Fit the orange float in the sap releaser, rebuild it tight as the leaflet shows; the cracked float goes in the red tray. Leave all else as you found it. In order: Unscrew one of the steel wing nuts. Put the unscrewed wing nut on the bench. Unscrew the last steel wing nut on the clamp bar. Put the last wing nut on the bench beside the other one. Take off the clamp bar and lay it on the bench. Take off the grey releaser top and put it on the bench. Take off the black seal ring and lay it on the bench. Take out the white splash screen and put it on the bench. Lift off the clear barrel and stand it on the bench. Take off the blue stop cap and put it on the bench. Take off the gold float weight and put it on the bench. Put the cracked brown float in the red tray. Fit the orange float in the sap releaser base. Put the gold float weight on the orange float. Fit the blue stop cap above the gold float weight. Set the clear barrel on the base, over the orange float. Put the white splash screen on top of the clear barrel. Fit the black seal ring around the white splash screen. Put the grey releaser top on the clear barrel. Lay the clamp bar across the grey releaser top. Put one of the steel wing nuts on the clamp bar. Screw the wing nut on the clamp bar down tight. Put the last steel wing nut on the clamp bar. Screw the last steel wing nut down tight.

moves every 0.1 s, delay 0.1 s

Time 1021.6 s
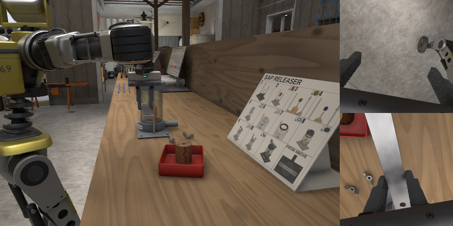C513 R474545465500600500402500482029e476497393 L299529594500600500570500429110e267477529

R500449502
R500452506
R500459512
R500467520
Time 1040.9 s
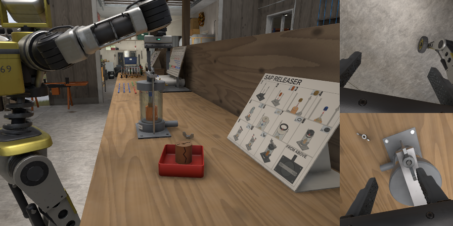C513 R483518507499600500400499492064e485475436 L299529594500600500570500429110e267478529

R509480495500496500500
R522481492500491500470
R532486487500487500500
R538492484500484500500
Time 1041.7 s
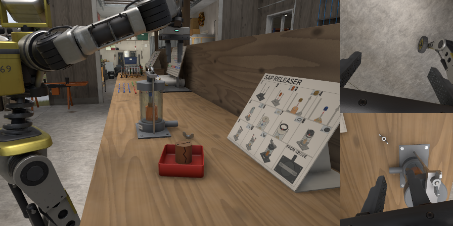C513 R503515498499600500409500458034e486480430 L299529594500600500570500429110e267478529

R519549493500482499500
R518549493500482500500
R516549493500484500500
R514550494500487500500
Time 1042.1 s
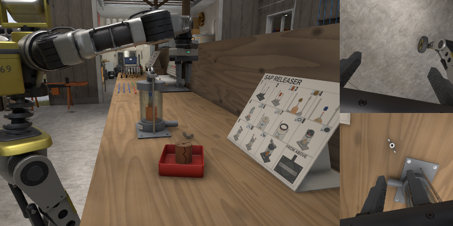C513 R511537495499600500424500435034e488489427 L299529594500600500570500429110e267478529

R511550495500489500500e502516499
R509550496500492499500e501513499
R506550498500495499500
R503548499500497500500
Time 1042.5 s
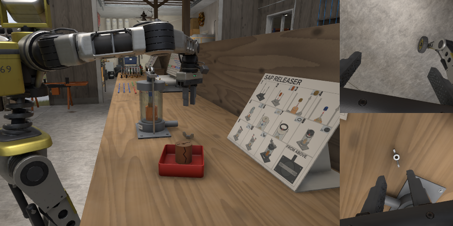C513 R516559493500600499435500424034e489496427 L299529594500600500570500429110e267478529

R501538499501498500500
R501526500
R500514500
hold
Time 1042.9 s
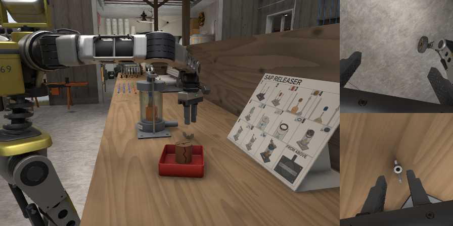C513 R516574492500600500436500423034e489501428 L299529594500600500570500429110e267478529

hold
hold
hold
R502506497500501500500
R504513495
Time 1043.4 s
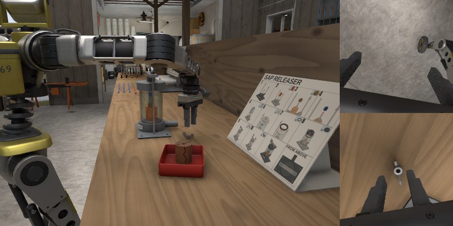C513 R516574492500600500436500423034e489501428 L299529594500600500570500429110e267478529

R505518494500501500500
R504520495
R503520497500501500500
R501518499
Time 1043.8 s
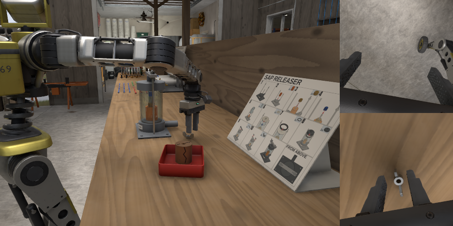C513 R518582490500600500435500424034e489505428 L299529594500600500570500429110e267478529

R500513501
R499509500
R500505500
hold
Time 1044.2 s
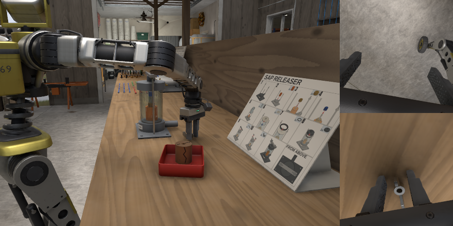C513 R518588490500600500435500424034e489507430 L299529594500600500570500429110e267478529

hold
R500500500500500500466
hold
hold
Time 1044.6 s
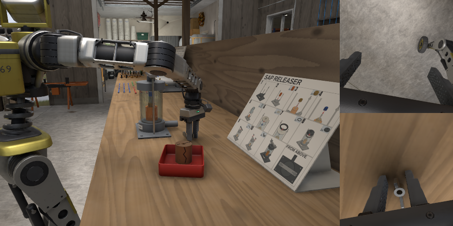C513 R518588490500600500435500424004e489507430 L299529594500600500570500429110e267478529

hold
R500498500
R500489500
R500478501
R498465505
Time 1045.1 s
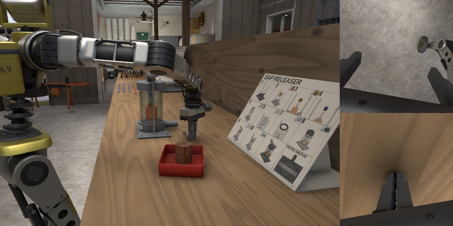C513 R518585490500600500435500424004e489505428 L299529594500600500570500429110e267478529

R495455510500501500500
R493453517499502500500e500479507
R490455523499503500500
R487458531500503500500
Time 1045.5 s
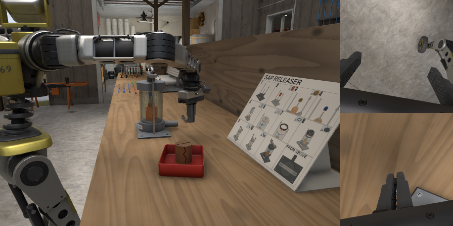C513 R516566496500600500433500426004e489497431 L299529594500600500570500429110e267478529

R485460536500503501500
R485462537500504501500
R484461538500504500500
R484462538500504499500
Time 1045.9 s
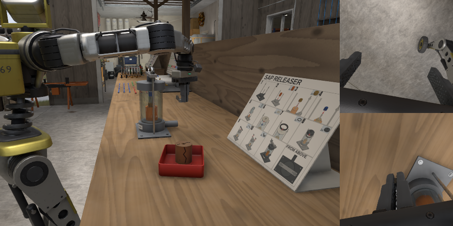C513 R510549511500600500429499429004e488490444 L299529594500600500570500429110e267478529

R484462538500504500500
R484462537500504500500
R484462537500504500500
R482464534500504500500
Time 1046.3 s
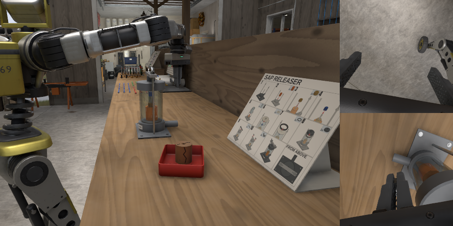C513 R502532527500600499425500434004e483483461 L299529594500600500570500429110e267478529

R477467530501503500500
R471475522501502499500
R464482513500502500500
R457489503e497488498
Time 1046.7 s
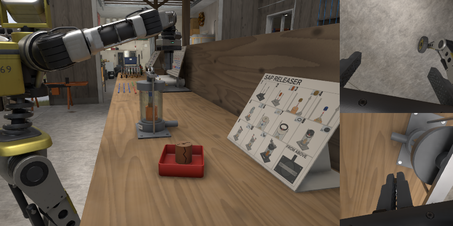C513 R491519539500600500422500437004e477477470 L299529594500600500570500429110e267478529

R455495497e500489491
R464499494
R476500496
R488500498
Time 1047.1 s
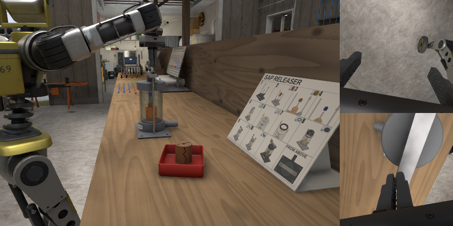C513 R474517538500600500422500438004e477474467 L298529594500600500570500429110e267478529

R494500499
hold
hold
hold
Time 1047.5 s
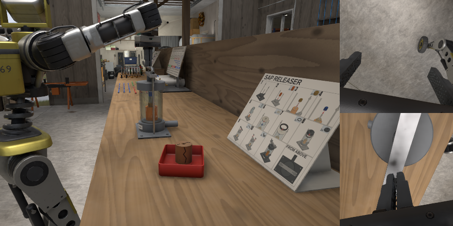C513 R471517537500600500422499438004e477474467 L299529594500600500570500429110e267478529

R503501502
R506501504
R507501504
R506501504
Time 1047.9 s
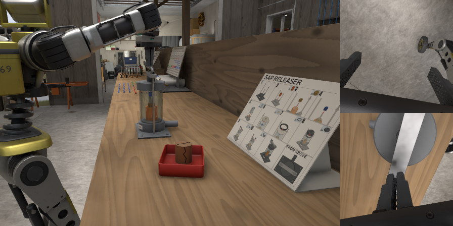C513 R474517539499600500422499438004e477474468 L299529594500600500570500429110e267478529

R504504503
R501506501
R500507500
R500507500
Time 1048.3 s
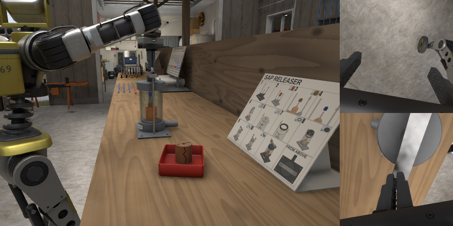C513 R474519539500600499422499438004e477475468 L299529594500600500570500429110e267478529

R500507500
R500506500500502500500
R499504499500509500500
R498502498500515500500
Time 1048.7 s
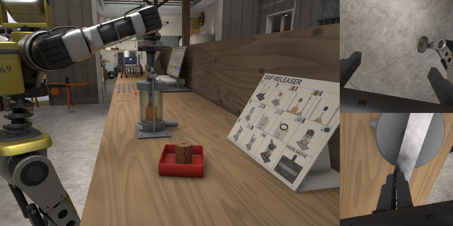C513 R474521539500600500418500442004e478476468 L298529594500600500570500429110e267478529

R497502498500519500500
R497502498500520500500
R497502499500520501500
R497502499500520501500
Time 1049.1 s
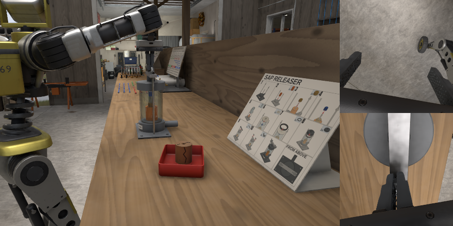C513 R473521539500600500405500468004e478475467 L298529594500600500570500429110e267478529

R497502499500520500500
R497502499500518500500
R498502500500512501500
hold
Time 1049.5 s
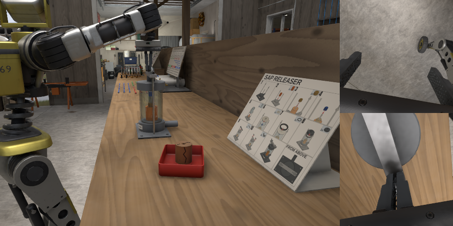C513 R472521538500600500400500492004e477474467 L298529594500600500570500429110e267478529

hold
R500500500500500500500
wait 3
R500500500500500500540
R500500500500500500540
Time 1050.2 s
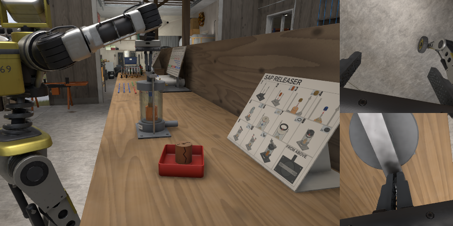C513 R472521538500600500400500492008e477474467 L299529594500600500570500429110e267478529

R500500500500500500540
hold
hold
hold
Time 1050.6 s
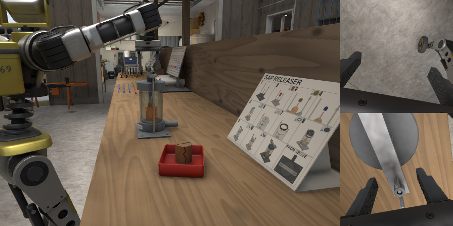C513 R472521538500600500400500492064e477474467 L299529594500600500570500429110e267478529

hold
R494495504
R487489508
R483490501
R483496490
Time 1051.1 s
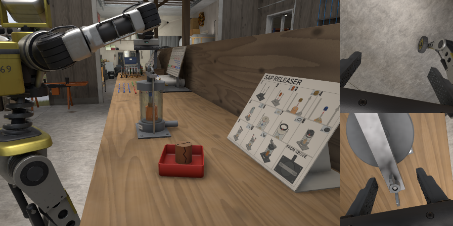C513 R468518540500600500400500492064e476473469 L299529594500600500570500429110e267478529

R482500490
R480501497
R480500508
R483500518
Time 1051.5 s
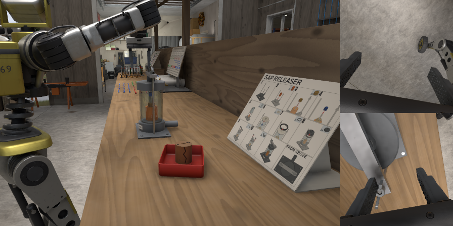C513 R460518537501600500400501493064e475471468 L299529594500600500570500429110e267478529

R492500523
R501500525
R510501521
R517501514
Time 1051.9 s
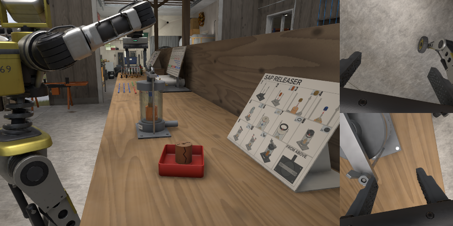C513 R458518547500600499400500493063e470473477 L299529594500600500570500429110e267478529

R521501503
R521500493
R516501483
R508501476
